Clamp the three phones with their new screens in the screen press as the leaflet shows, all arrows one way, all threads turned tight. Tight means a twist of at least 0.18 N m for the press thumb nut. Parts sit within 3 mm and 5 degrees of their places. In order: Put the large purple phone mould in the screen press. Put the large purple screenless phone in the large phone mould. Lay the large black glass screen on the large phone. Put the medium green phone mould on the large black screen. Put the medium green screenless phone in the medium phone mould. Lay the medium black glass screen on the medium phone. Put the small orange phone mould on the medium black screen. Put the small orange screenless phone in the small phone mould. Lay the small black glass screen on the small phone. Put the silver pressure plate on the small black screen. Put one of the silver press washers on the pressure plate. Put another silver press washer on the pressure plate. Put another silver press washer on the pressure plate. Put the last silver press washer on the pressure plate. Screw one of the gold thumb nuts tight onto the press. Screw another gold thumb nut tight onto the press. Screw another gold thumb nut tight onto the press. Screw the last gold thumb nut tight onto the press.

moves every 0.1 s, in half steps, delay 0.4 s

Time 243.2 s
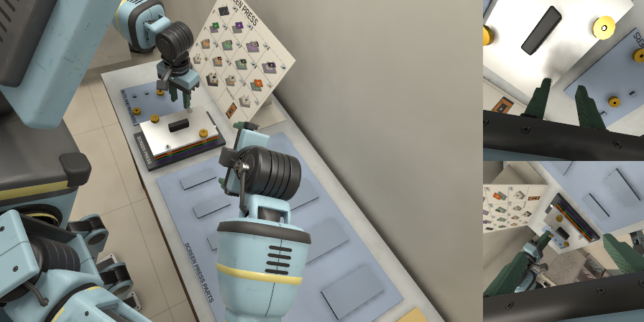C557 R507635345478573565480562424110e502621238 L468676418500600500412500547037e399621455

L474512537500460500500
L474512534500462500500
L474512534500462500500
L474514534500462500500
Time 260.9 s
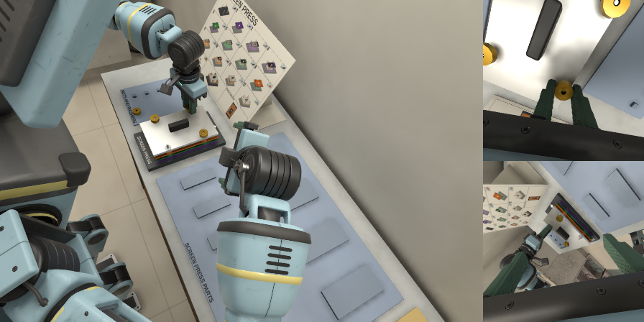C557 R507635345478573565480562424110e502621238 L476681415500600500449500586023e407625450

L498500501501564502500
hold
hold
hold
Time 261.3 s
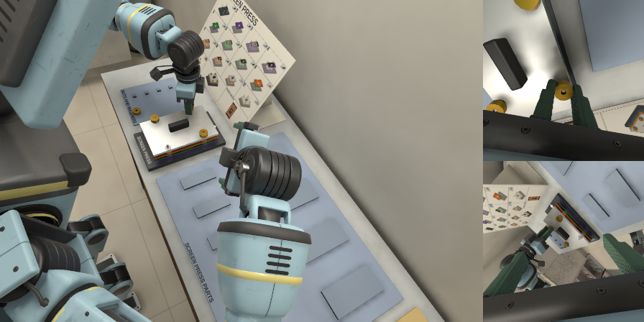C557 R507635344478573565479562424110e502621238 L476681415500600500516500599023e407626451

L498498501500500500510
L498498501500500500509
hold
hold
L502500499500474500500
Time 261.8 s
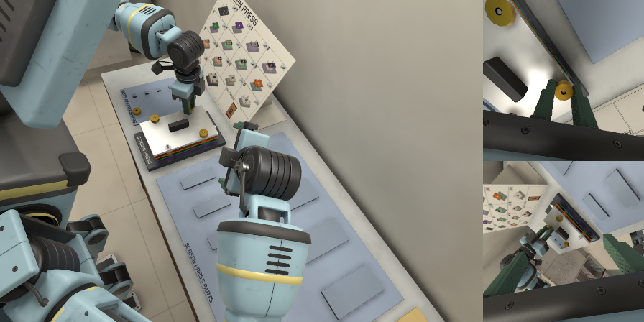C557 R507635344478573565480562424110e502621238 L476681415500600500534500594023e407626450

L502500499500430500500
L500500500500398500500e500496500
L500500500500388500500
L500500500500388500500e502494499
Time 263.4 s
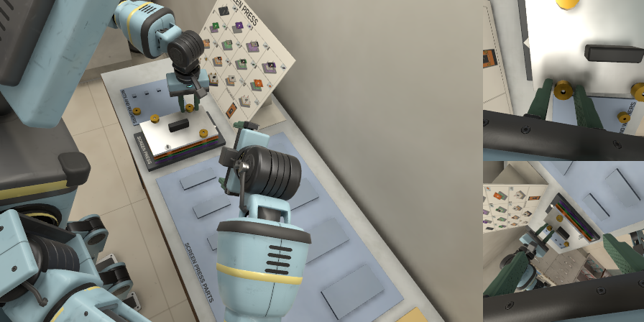C557 R506635345479573565480562424110e502620238 L476681415500600500412500452032e407624450

L500500500499386498500
L500500500498386501500e502494499
L500500500498386501500
L500500500500388500500e497490500
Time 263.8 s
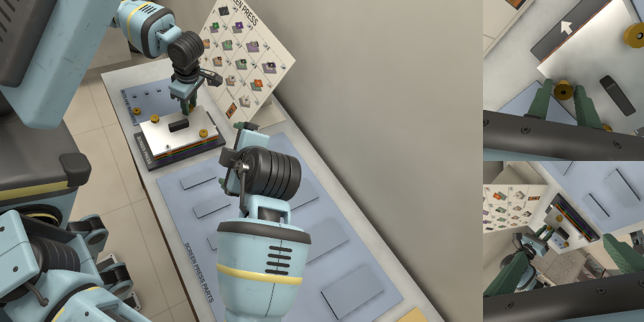C557 R507635344478573565480562424110e502621238 L476681415500600501467501406032e407622450

L500498500499388498500
L500500500500388500500
L500504500500386500500e503494497
L500500500500386500500
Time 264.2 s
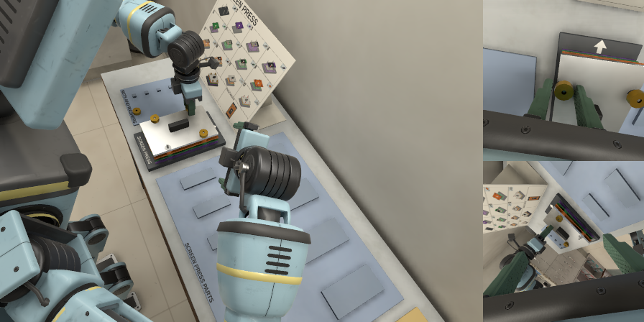C557 R507635345478573565479562424110e502621238 L476681415500600500549500413032e407621450

L500498500499388498500e497486500
L500500500499412498500
L500500500500456500500
hold
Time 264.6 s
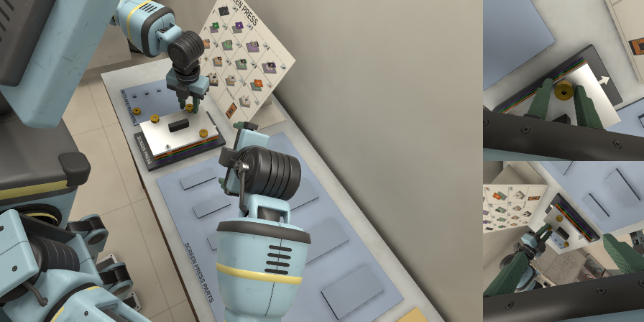C557 R507635345478573565480562424110e502621238 L476681415500600501599500488032e407619450

hold
L500500500500502500494
hold
L500500500500500500494
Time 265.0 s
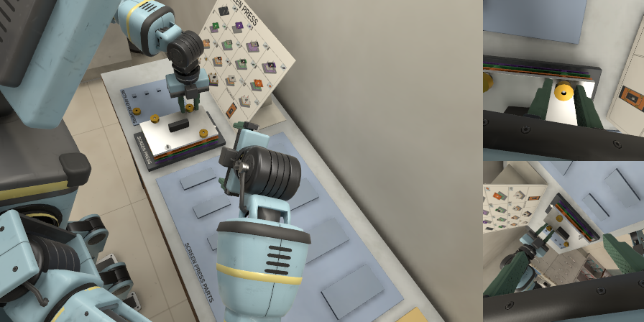C557 R506635345478573565480562424110e502621238 L476681415500600500593500537032e407618449

hold
L500500500500500500494
hold
L500500500500524500500
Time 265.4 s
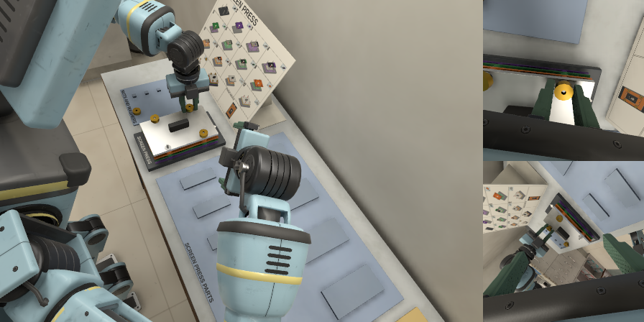C557 R507635345478573565480562424110e502621238 L476681415500600500593500537024e407618449

L500500500500570500500
L500500500500602500500
L500500500500612500500e498502501
L500500500500612500500
L500500500500612500500
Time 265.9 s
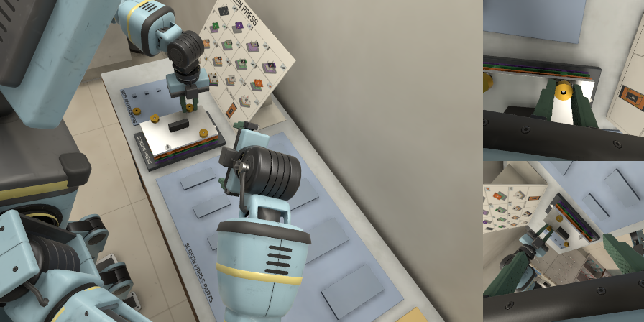C557 R507635345478573565480562424110e502621238 L476681415500600500595500531023e407618449

L500500500502612499500
L500500500502614499500e498504501
L500500500503614500500
L500500500501614502500
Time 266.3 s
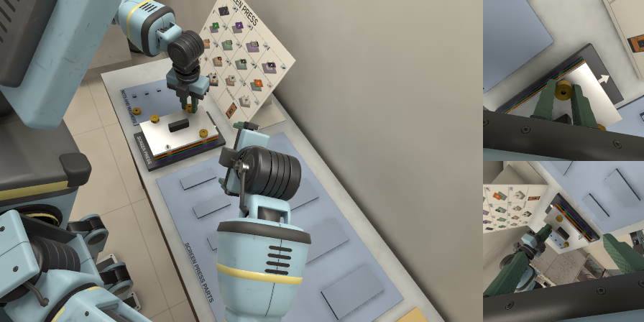C557 R507635344478573565480562424110e502621238 L476681415500600500584500446023e407620450

L500500500501614502500e500502500
L498500501500612500500
L498500501500612500500
L498500501502612499500e498502501
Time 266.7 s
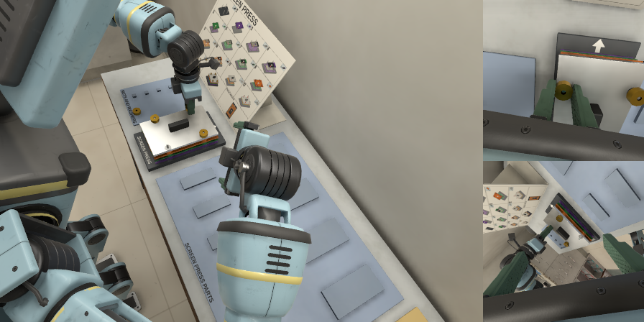C557 R507635345479573565480562424110e502621238 L476681415500600500516500401023e407622450

L500500500502614499500
L500500500502614499500
L498500501503614500500e500502500
L498500501502612499500
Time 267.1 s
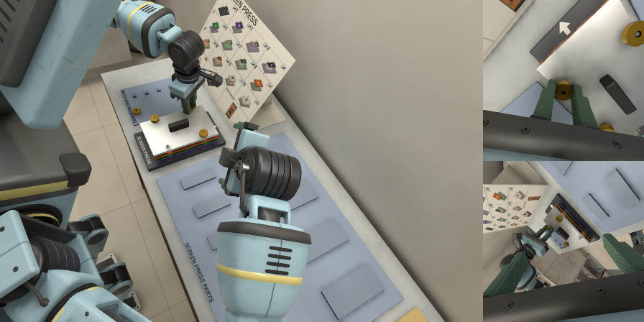C557 R507635344478573565479562424110e502621238 L476681415500600500446500416023e407623450

L498500501502612499500
L500500500502612499500e498502501
L500500500500614500500
L500500500500614500500
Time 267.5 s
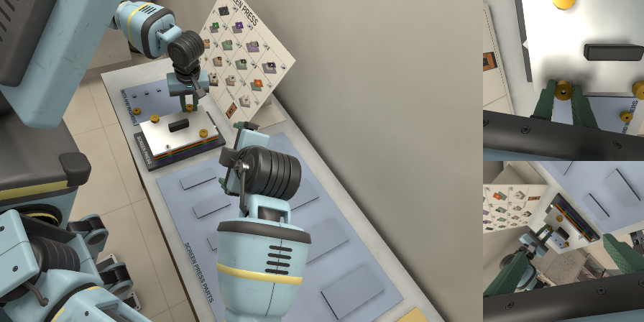C557 R507635345478573565480562424110e502621238 L476681415500600500401500485023e407624450

L498500501502612499500e498500501
L498500501502612499500
L500498500500614500500
L500498500501614502500e502500499
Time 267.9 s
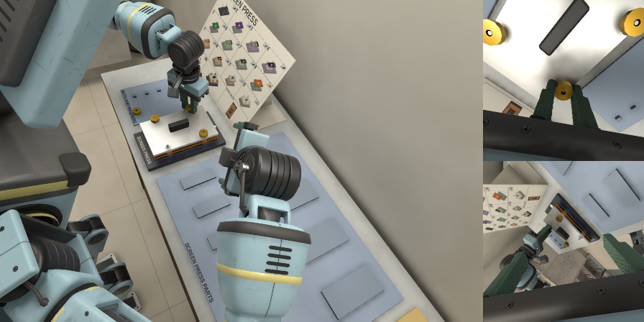C557 R506635344478573565480562424110e502621238 L476681415500600500429500571023e407625450

L500498500502588499500
L500498500502544499500
hold
hold
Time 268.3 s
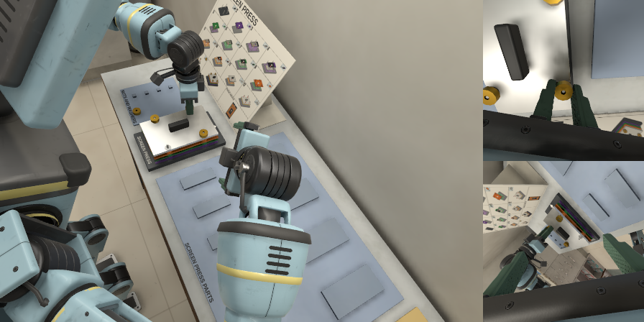C557 R507635344478573565480562424110e502621238 L476681415500600500494500600023e407626450

hold
hold
hold
L500496500
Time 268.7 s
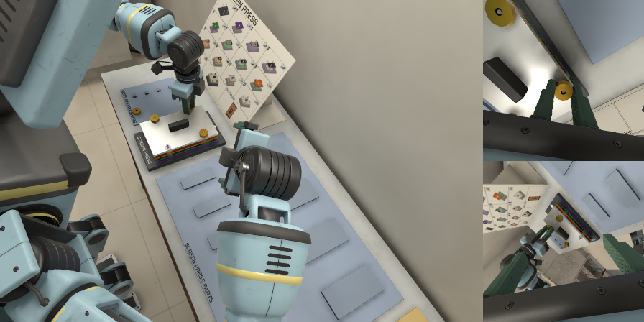C557 R507635345478573565480562424110e502621238 L476681415500600500534500594023e407626450

hold
hold
L500496500500500500510
L500496500500500500509
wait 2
L500502500500474500500
L500502500500430500500
L500500500500400500500e502494499
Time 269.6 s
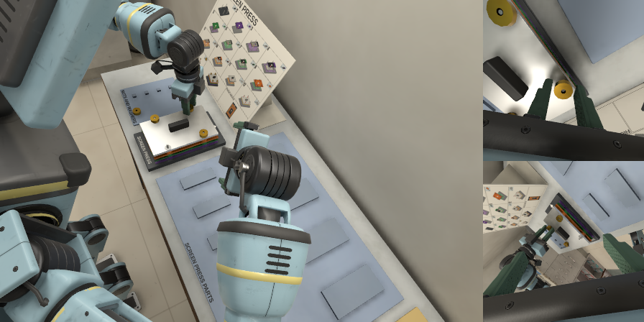C557 R506635344479573565480562424110e502621238 L476680415500600500534500594032e407626450

L500500500500390500500
L500500500500386500500
L500502500498386501500e502496499
L500500500498388501500
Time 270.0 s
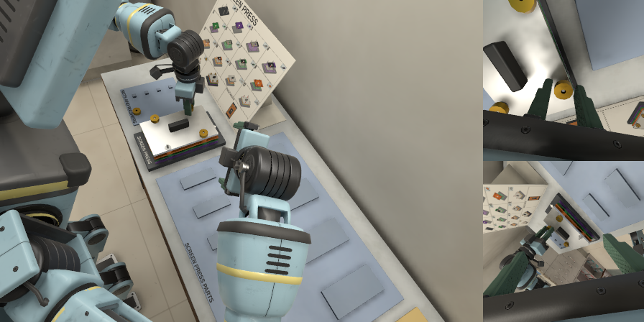C557 R507635345478573565480562424110e502621238 L476680415500600500491500600032e407625450

L500500500500386500500e502494499
L500500500500386500500
L500500500500388500500e502494499
L500500500500388500500
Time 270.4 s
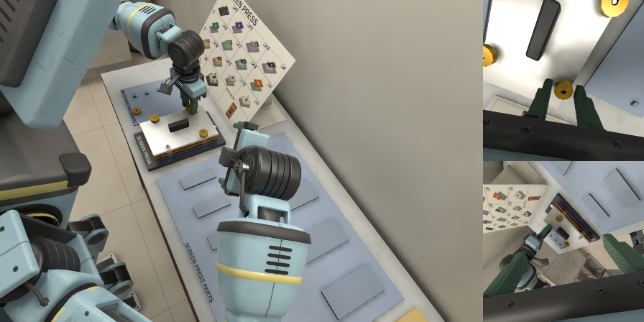C557 R507635345478573565480562424110e502621238 L476680415500600500427500568032e407625450

L500500500500388500500e496492501
L500500500499386498500
L500500500500386500500
L498502501498388501500e502494499
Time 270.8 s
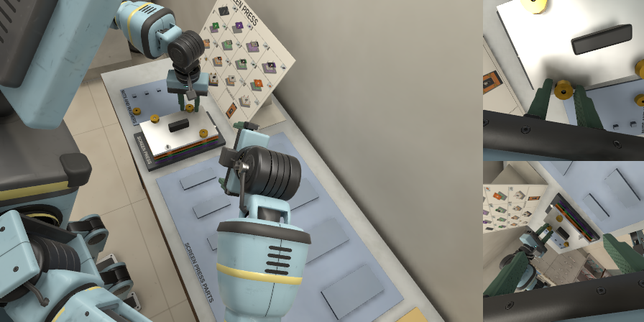C557 R507635345478573565480562424110e502621238 L476681415500600500400500492032e407624450

L500498500500388500500
L500498500500388500500
L499500498499388498500e502492499
L500500500499386498500
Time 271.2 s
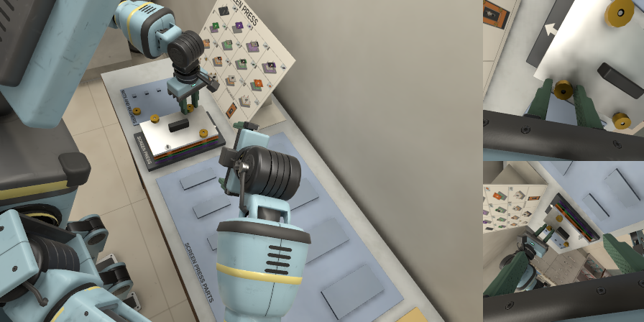C557 R507635345478573565480562424110e502621238 L476681415500600500448500414032e407623450

L500500500500386500500
L500500500498388501500e503494497
L500500500499388498500
L500498500499386498500e497488500
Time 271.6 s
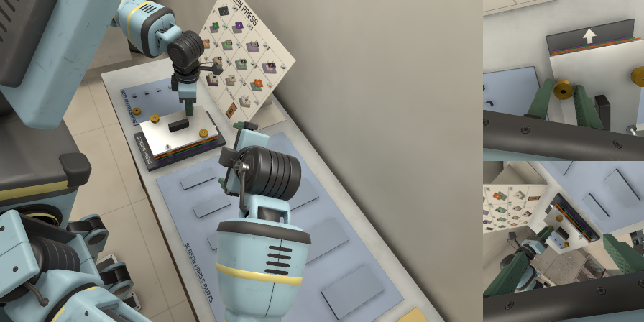C557 R507635345478573565480562424110e502621238 L476680415500600500529500404032e407621450

L500500500500386500500
L500500500500388500500
L500504500498388501500e502496499
L501498502499412498500
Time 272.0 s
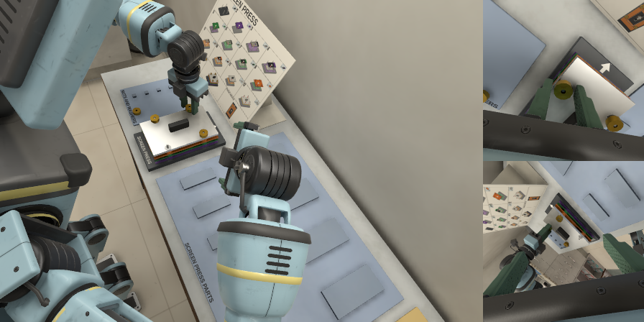C557 R507635345478573565479562424110e502621238 L476680415501600500585500448032e407620450

L500498500500456500500
L500498500500488500500
hold
L500502500500500500494
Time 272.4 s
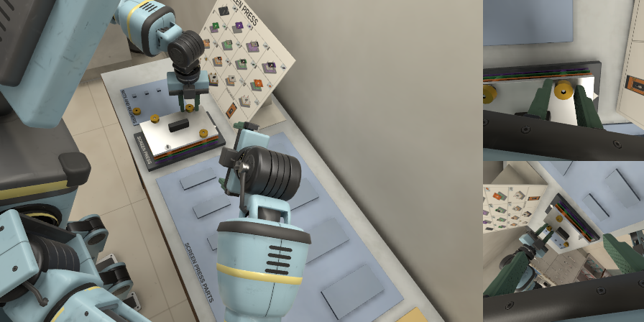C557 R507635345478573565479562424110e502621238 L476681415500600500596500527032e407618449

hold
L498500501500502500494
hold
L500500500500500500494
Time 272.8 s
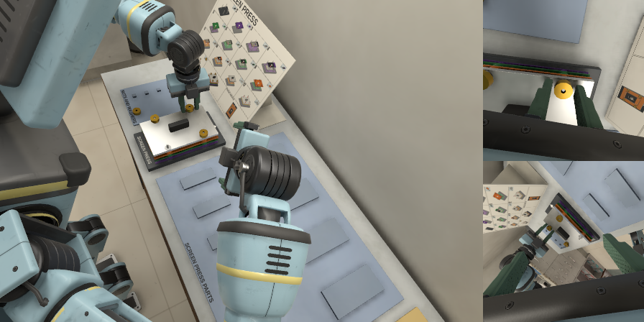C557 R507635345479573565480562424110e502621238 L476680415500600500593500537032e407618449

hold
L500500500500524500500
L500500500500570500500e498502501
L500500500500602500500
L500500500500610500500
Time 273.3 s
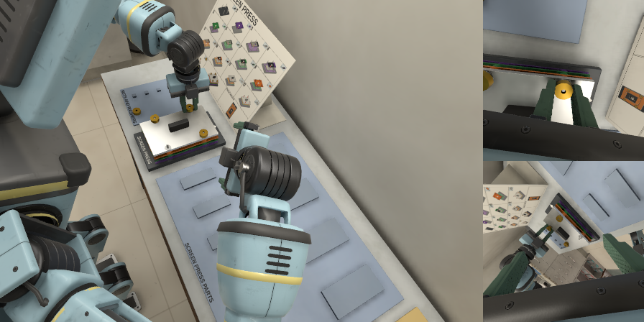C557 R507635344478573565480562424110e502621238 L476680415500600500593500537023e407618449

L500500500502612499500e498502501
L500500500502614499500
L500500500500614500500
L500500500500612500500
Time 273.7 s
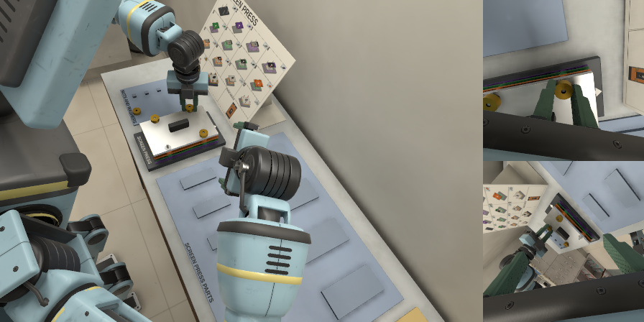C557 R507635344478573565480562424110e502621238 L476680415500600500600500494023e407619450

L500500500500612500500e498504501
L500500500503614500500
L500500500502614499500
L500500500500612500500e498504501
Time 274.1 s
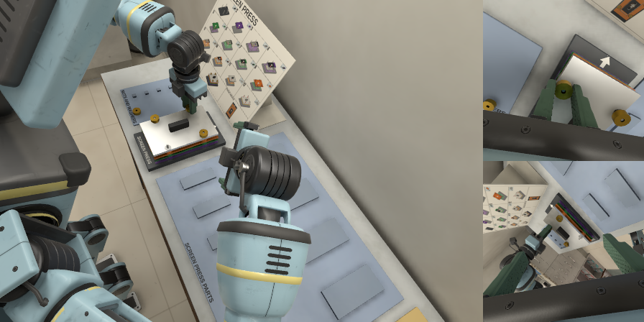C557 R507635345478573565480562424110e502621238 L476681415500600500563500422023e407621450

L500498500501612502500
L500498500501614502500
L500498500500614500500e498504501
L500498500500612500500
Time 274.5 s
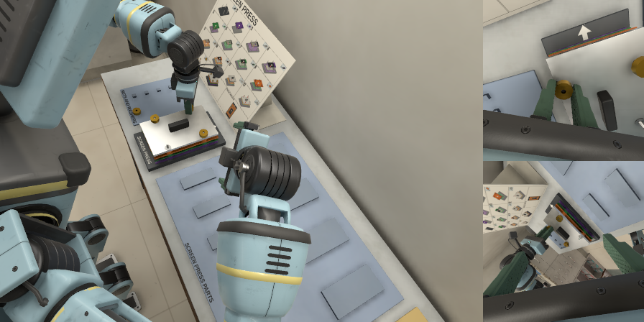C557 R507635345478573565480562424110e502621238 L476681415500600500484500401023e407622450

L500498500502612499500e500498500
L500498500502614499500
L500498500500614500500
L500498500500614500500e500502500
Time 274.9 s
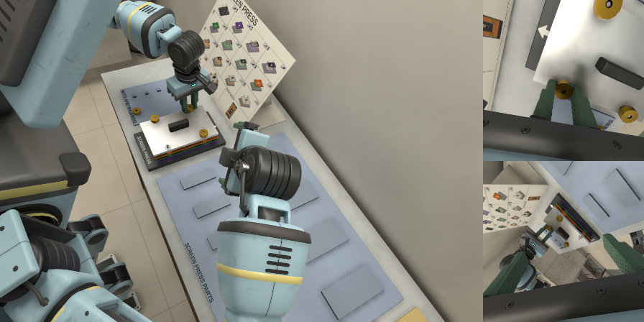C557 R507635345478573565480562424110e502621238 L476681415500600500411500455023e407624450

L500498500500612500500
L500498500500612500500
L500498500502614499500e498502501
L500498500502614499500
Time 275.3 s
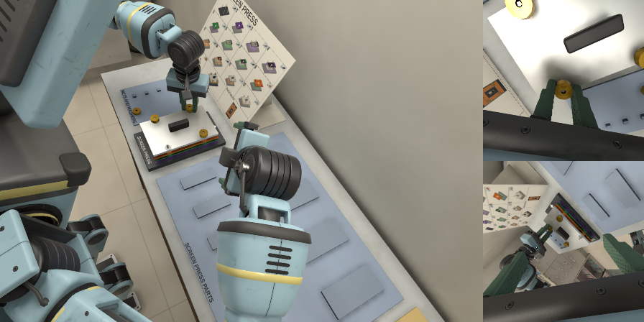C557 R507635345479573565480562424110e502621238 L476681415500600500407500536023e407624450

L500498500500612500500
L500498500500612500500e500500500
L500498500500588500500
L500498500500546500500
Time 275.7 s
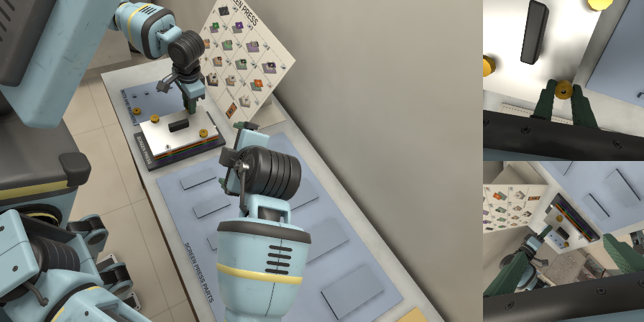C557 R507635345478573565480562424110e502621238 L476681415500600500455500589023e407625450

hold
hold
L500498500500498500510
L500498500500498500509
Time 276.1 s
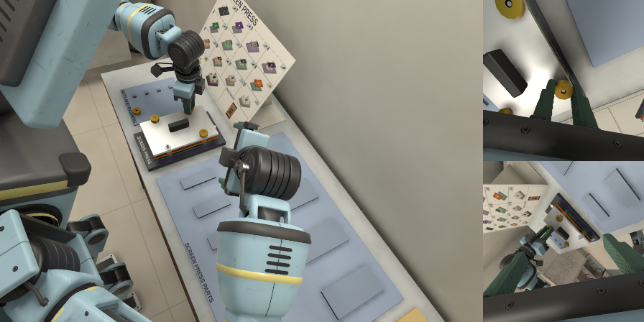C557 R507635345478573565480562424110e502621238 L476681415500600500529500596023e407626450

hold
hold
L500500500500494500500
L500500500500458500500
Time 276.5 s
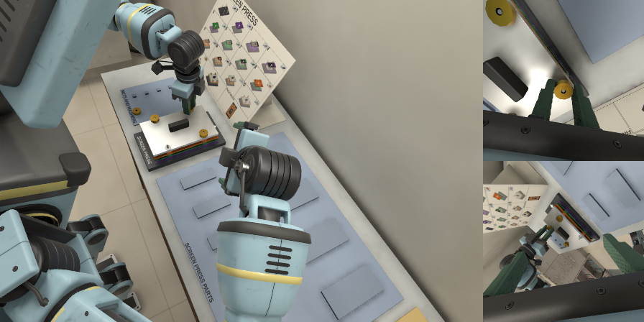C557 R507635345478573565480562424110e502621238 L476680415500600500534500594033e407626450

L500500500500418500500e500496500
L500502500500398500500
L500500500500394500500
L497500500500394500500e500494500
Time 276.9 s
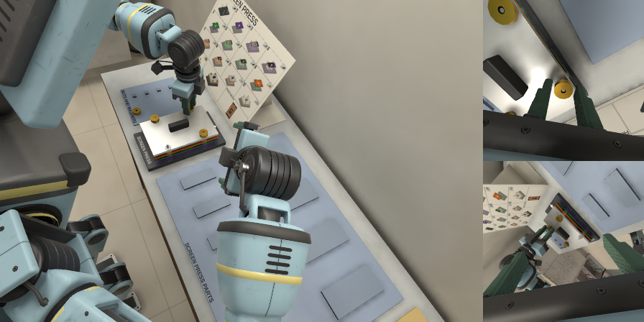C557 R507635345478573565480562424110e502621238 L476680415500600500529500596032e407626450

L500500500500394500500
L500500500500394500500
L500500500500394500500e502496499
L500500500500394500500
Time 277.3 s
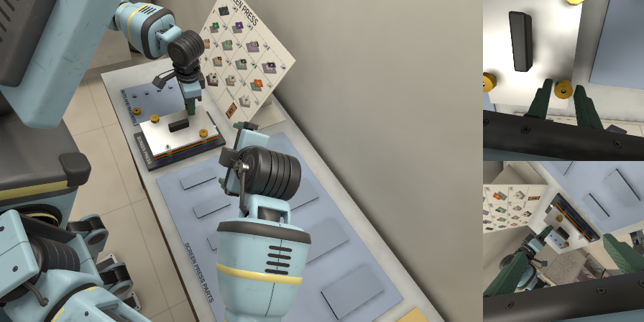C557 R507635345478573565480562424110e502621238 L476680415500600500456500590032e407626450

L500500500498394501500e502494499
L500500500497394500500
L500500500500394500500e496490501
L500500500500394500500
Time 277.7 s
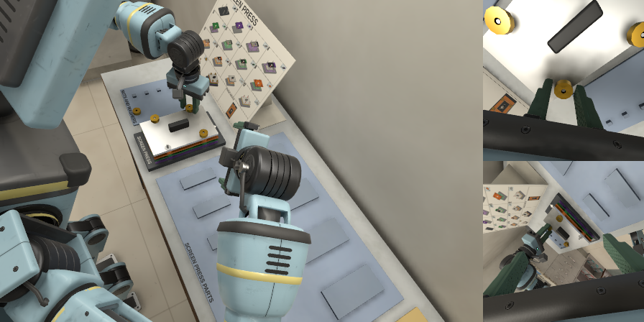C557 R507635345478573565480562424110e502621238 L476680415500600501403500523032e407624450

L500500500500394500500
L500502500500394500500
L500500500500394500500e502494499
L500500500500394500500
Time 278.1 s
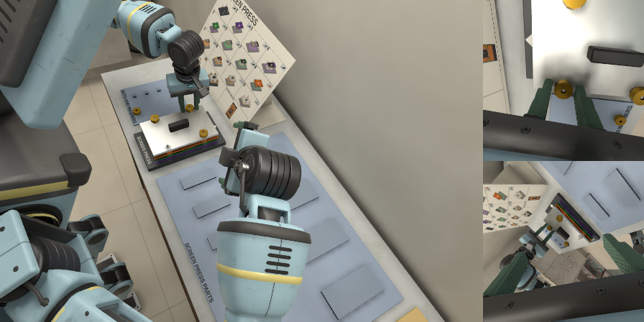C557 R506634345479573565480562424110e502621238 L476680415500600500415500447032e407623450

L500498500500396500500e497488500
L500498500499394498500
L500500500499394498500
L500502500498394501500e502496499
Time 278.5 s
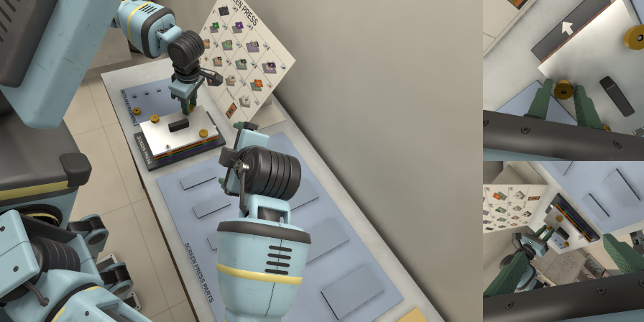C557 R507635345478573565479562424110e502621238 L476681415500600500468500405032e407623450

L500500500498394501500
L500500500500394500500
L500500500500394500500e497488500
L500500500500394500500
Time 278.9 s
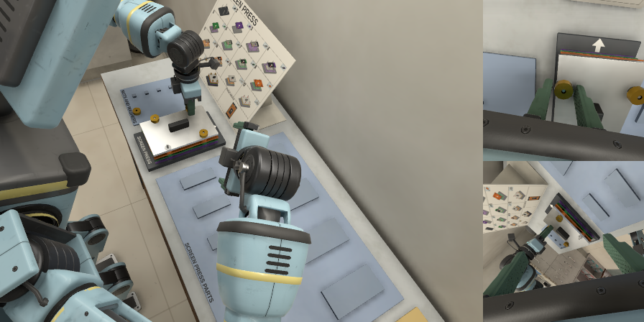C557 R506635345478573565480562424110e502621238 L476681415500600500544500410032e407621450

L500498500500394500500
L500500500500394500500
L500500500499402498500e497488500
L500500500499438498500
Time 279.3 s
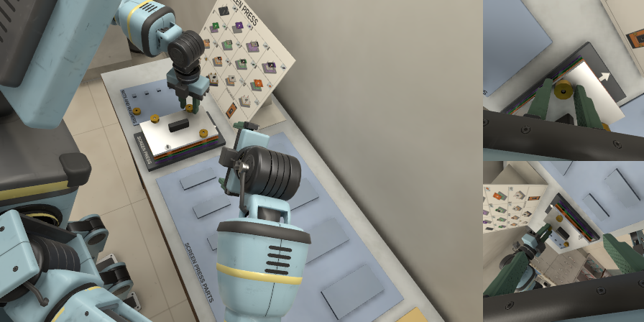C557 R506635345478573565480562424110e502621238 L476680415500600500597500477032e407619450

L500500500500476500500
hold
L500500500500500500494
hold
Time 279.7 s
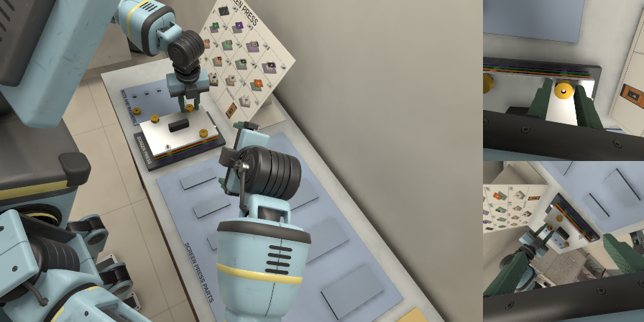C557 R507634345479573565480562424110e502620238 L476680415501600500591500541032e407617449

L500498500500502500494
hold
L500498500500500500494
hold
